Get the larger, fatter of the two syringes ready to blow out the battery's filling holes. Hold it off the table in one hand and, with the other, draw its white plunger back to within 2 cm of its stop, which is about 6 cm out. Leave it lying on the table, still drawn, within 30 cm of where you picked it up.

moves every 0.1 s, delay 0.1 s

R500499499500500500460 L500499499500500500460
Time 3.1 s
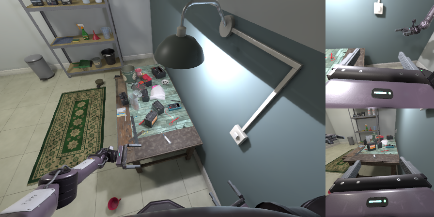C548 R572695292457507590590498544110e593608213 L466690329600507507507502400110e421613273

R499499501500500500460 L500499499499500500460
R497500504499500499460 L500499499498499500460
R494500509497500498460 L500499499495497500500
R490499513496499498460 L500499498491495500500
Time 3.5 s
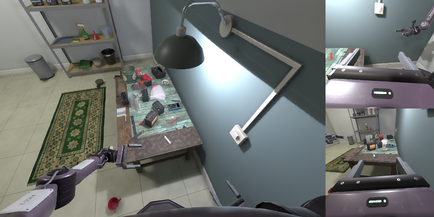C548 R570695294457510590590497544078e594607213 L466690329599507509509498400101e418612272

R486499519495499497472 L500499498488494500460
R482500525493499496500 L500499498486493500460
R480500529491498495500 L501499498485493500469
R479499530491498495500 L501499498484493500500
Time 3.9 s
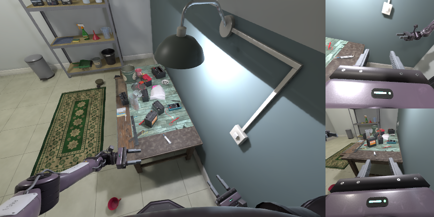C548 R564695303456519588589497545050e599605217 L466690328598509516517480404051e410611269

R478499530491498495500 L500500497484493500500
R478500530491498495500 L500499497485493500500
R479499531491498494500 L500499498485492500500
R479499531491498494500 L500500498485492500500
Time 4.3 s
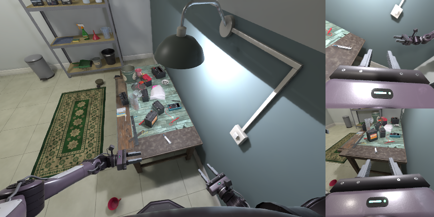C548 R554695317456535583587496548050e605604224 L467690328596514524528457414042e403609264

R479499531491499495500 L501500498485493500500
R479499530490499495500e498508518 L501500497485493500500
R479499530490498495500 L501499498485493500500
R479499530491498495500 L501499498484493500500
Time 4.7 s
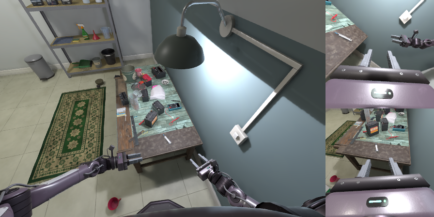C548 R543695333458552575586496551050e605608235 L467690327593521532537436433042e397607257

R479499530491498495500 L502499498484492500500
R479499530491498495500 L501500499485492500500
R479499530491499495500 L502500500485493500500
R479499530491499495500 L502500502485493500500
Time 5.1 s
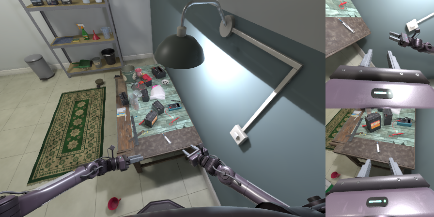C548 R533695346461564566584496554050e600613247 L468690327589529536544422455042e394606253

R480498530491498495500 L501499502485493500500
R480498530490498495500 L500499502485493500500
R479499530490498495500e472510536 L501500502485493500500
R479499530491498494500 L501501502485493500500
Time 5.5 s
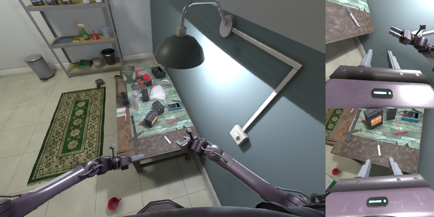C548 R524695360465576554582498557050e591617262 L468690328585538538547414480042e392606250

R480498530491499494500 L500500502484492500500
R480497530491499495500 L501500502484492500500
R480497529491498495500 L501500502485493500500
R481498527491498495500 L501500502485493500500
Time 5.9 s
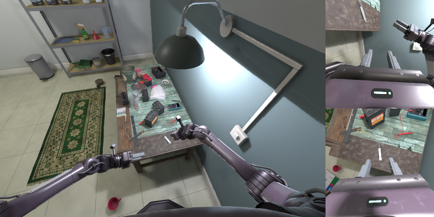C548 R516694372470585544581498559050e580618275 L468691329581545537548412504042e392606250

R484498523493499496500 L500500502486493501500
R487498519494499497500 L500500501488495501500
R491498513496499498500 L500500501491496500500
R494498507498500499500 L501500501494497500500
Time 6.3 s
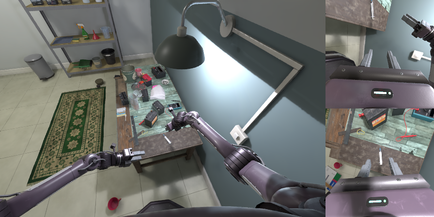C549 R508694382475591533579500561050e563612293 L468691330577553535546416527042e392605250

R498498502499500499500 L501499499497499500500
R499498500
L500499499500500500500
hold
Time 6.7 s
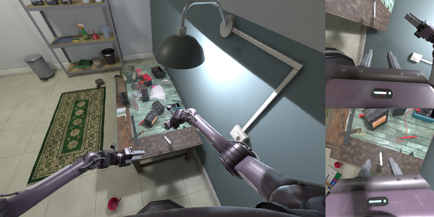C548 R507694383475591532579500561050e562611294 L468691330577554534546416530042e392605250

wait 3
R502498499 L501499499
hold
L501499499
hold
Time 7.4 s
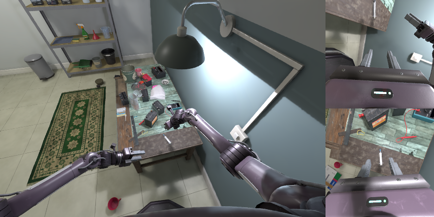C548 R508693383475591533579500561050e562611294 L469691330577554534546416530042e392605250

hold
hold
Re497503500 L501499499e501504498
Re499507499 L501498499e499506497
Re501510500 Le496507498
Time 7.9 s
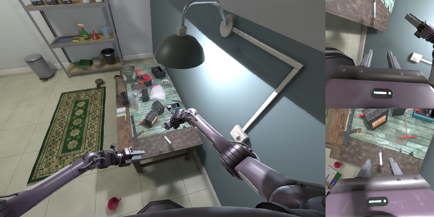C548 R508692383475591532579500561050e562611294 L469690330577554534546416530042e392605249

R501497500e502512501 Le494508499
Re503515501 Le493510498
Re503516501 Le493511498
R501499499e502517501 Le493511498
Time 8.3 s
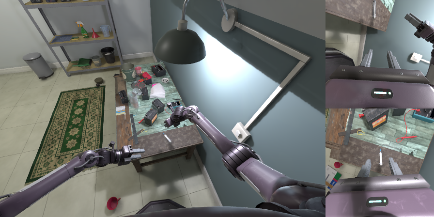C548 R508686383475591533579500561050e564610293 L469684330577554534546416530042e390602248

Re501518501 Le493512498
Re501518502 Le493512498
Re500516503 Le494512498
Re499514503 Le495511499
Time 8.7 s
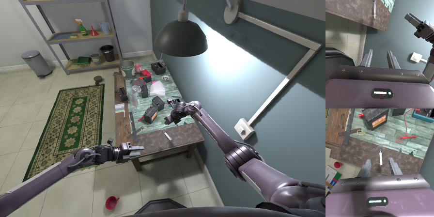C548 R508678383475591533579500561050e565610293 L469675330577554534546416530042e386599247

Re499512503 L501500499e496509500
R501500499e498509502 L500500499e497507500
Re498505502 Le499505500
R500500499
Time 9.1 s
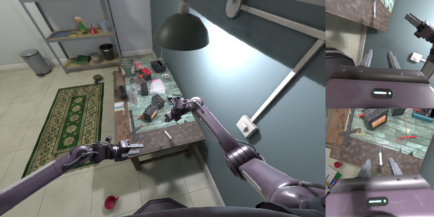C549 R508672383475591533580500561050e566611293 L469670330577554534546416530042e384597246

hold
hold
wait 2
R500502499e498502502 L501502500e501504502
R500507499e498507502 L501508500e501509502
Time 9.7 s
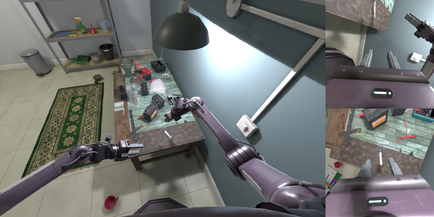C548 R508672383475591533579500561050e566611293 L469669330577554534546416530042e384598246

R501514499e499514502 L500514499e501515501
R501519499e499518502 L500519499e501520501
R501524499e499520502 L500524499e502523502
R500524500e498520502 L501524500e503523502
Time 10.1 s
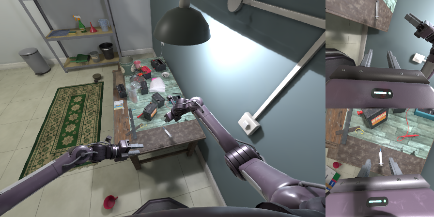C548 R508673383475591532579500561050e566612293 L469670330577554534546416530042e384599246

R500521500e498519502 L501521500e502522502
R500518499e499519501 L501519499e501521501
R501518499e499519501 L500519499e501521501
R501519499e499519501 L500519499e501520501
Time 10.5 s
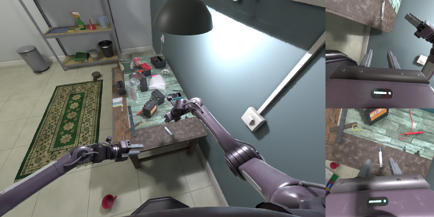C548 R508674383475591533579500561050e566612293 L469671330577554534546416530042e384599246

R501519499e499519502 L501519499e501520501
R500519499e499519502 L501518500e500520501
R500519499e498519502 L500519500e501521501
R501519499e498519501 L500519499e501520501
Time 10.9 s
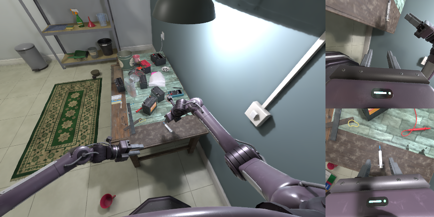C548 R508674383475591533579500561050e566612293 L469671330577554534546416530042e384599246

R501518499e498518501 L501518499e500519501
R500517499e498518502 L501517499e500519501
R500516500e499518502 L500516499e500519501
R500512500e499518502 L500512500e499518500
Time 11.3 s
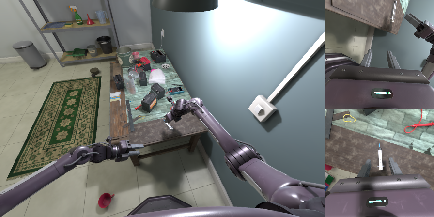C548 R508674383475591532579500561050e565612294 L469671330577554534546416530042e384599246

R501506499e499511502 L500506500e499511501
hold
hold
hold
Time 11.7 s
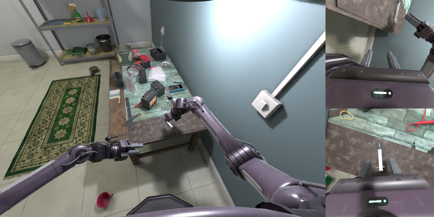C549 R508672383475591533579500561050e566611294 L469669330577554534546416530042e384597246

hold
R500500500
R500504500
R500509500
